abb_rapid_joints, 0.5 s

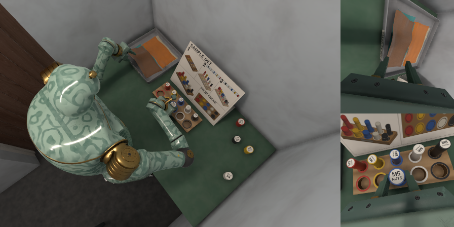R joints 52 28 -78 119 54 -115 -62, 443 -83 75, 57 -1 -82, 0 -100 1, 41. L joints 13 11 11 130 68 -136 136, 445 313 139, 52 -3 -85, 85 -8 52, 45. Torso joints 344. Base. Camera 149 -416 1164, 21 26 -94, 76 -66 -1
T_ROB_R: MoveAbsJ [51.6,28.3,-78.0,118.9,53.9,-114.7,-62.5], vmax, fine, tool0;
T_ROB_R: g_MoveTo 40.7;
T_ROB_L: MoveAbsJ [12.9,11.1,10.9,130.3,67.8,-135.5,135.9], vmax, fine, tool0;
T_ROB_L: g_MoveTo 44.8;
Set_torso [344.0];
Set_base [0.0,0.0,0.0];

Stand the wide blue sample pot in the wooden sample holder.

T_ROB_R: MoveAbsJ [51.0,28.5,-78.9,117.8,51.7,-112.4,-63.3], vmax, fine, tool0;
T_ROB_R: g_MoveTo 37.0;
Set_base [-0.1,0.0,0.0];
